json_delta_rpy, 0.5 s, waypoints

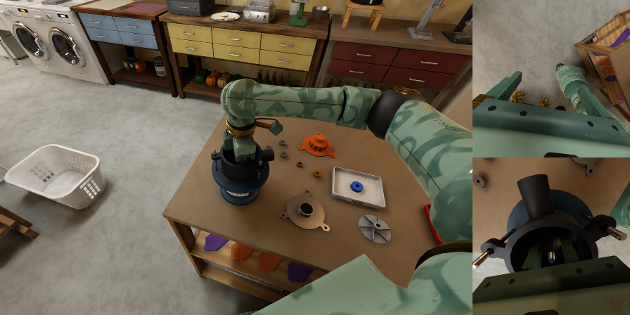R 465 -190 126, 0 0 -100, -98 20 0, 33. L 404 402 358, 0 0 -100, 0 -100 0, 110. Base. Head -23 48. Camera 121 -31 574, 61 -26 -74, -39 -92 0

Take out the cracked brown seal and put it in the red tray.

{"right": {"position": {"x": 0.5, "y": -0.2, "z": 21.5}, "grip": 0.21}, "left": {"position": {"x": 0.6, "y": 0.0, "z": -0.2}}}
